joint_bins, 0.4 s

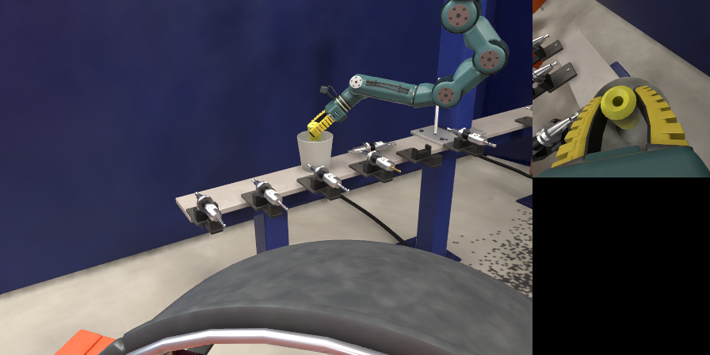R joints -88 -38 69 67 27 -54 144, -17 471 147, -35 69 -63, 89 45 0, 41. Torso joints 256. Base. Camera -1619 -121 760, 81 40 -42, 42 -91 -6

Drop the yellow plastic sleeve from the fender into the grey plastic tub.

128 137 117 118 135 139 119 147 128 128 128 128
